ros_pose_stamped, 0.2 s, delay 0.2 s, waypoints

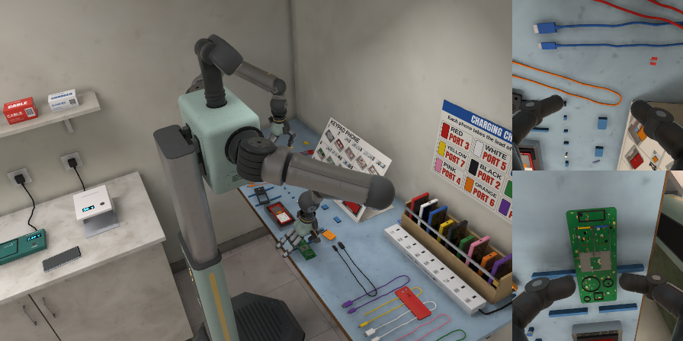R 255 -163 886, -5 14 -99, -100 -1 5, 38, tips 0 -29 129, 23 99 132, 0 27 131, -23 103 129. L 438 339 992, 0 1 -100, 100 -1 0, 64, tips 0 41 140, 23 -101 130, 0 -40 141, -23 -103 129. Base. Camera -286 -1141 2066, 29 75 -59, 90 -43 -10
right_pose: {position: {x: 0.2554, y: -0.1630, z: 0.8858}, orientation: {x: -0.708, y: 0.702, z: 0.065, w: 0.032}}
right_gripper: {position: 0.0375}
right_thumb: {thumb_x: 0.0000, thumb_y: -0.0287, thumb_z: 0.1288}
right_index: {index_x: 0.0230, index_y: 0.0991, index_z: 0.1323}
right_middle: {middle_x: 0.0000, middle_y: 0.0265, middle_z: 0.1306}
right_ring: {ring_x: -0.0230, ring_y: 0.1029, ring_z: 0.1289}
left_pose: {position: {x: 0.4384, y: 0.3386, z: 0.9917}, orientation: {x: -0.709, y: -0.705, z: -0.003, w: 0.001}}
left_gripper: {position: 0.0638}
left_thumb: {thumb_x: 0.0000, thumb_y: 0.0413, thumb_z: 0.1398}
left_index: {index_x: 0.0230, index_y: -0.1013, index_z: 0.1304}
left_middle: {middle_x: 0.0000, middle_y: -0.0402, middle_z: 0.1414}
left_ring: {ring_x: -0.0230, ring_y: -0.1026, ring_z: 0.1290}
base: {forward: 0.0000, left: 0.0000, turn_left: 0.000}

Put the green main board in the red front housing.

right_pose: {position: {x: 0.2554, y: -0.1630, z: 0.8708}, orientation: {x: -0.706, y: 0.705, z: 0.062, w: 0.031}}
right_gripper: {position: 0.0374}
right_thumb: {thumb_x: 0.0000, thumb_y: -0.0286, thumb_z: 0.1288}
right_index: {index_x: 0.0230, index_y: 0.1040, index_z: 0.1275}
right_middle: {middle_x: 0.0000, middle_y: 0.0267, middle_z: 0.1305}
right_ring: {ring_x: -0.0230, ring_y: 0.1029, ring_z: 0.1291}
left_pose: {position: {x: 0.4381, y: 0.3381, z: 0.9920}, orientation: {x: -0.713, y: -0.702, z: 0.000, w: -0.004}}
left_gripper: {position: 0.0644}
left_thumb: {thumb_x: 0.0000, thumb_y: 0.0406, thumb_z: 0.1388}
left_index: {index_x: 0.0230, index_y: -0.1024, index_z: 0.1295}
left_middle: {middle_x: 0.0000, middle_y: -0.0407, middle_z: 0.1414}
left_ring: {ring_x: -0.0230, ring_y: -0.1026, ring_z: 0.1289}
base: {forward: -0.0002, left: -0.0002, turn_left: 0.000}
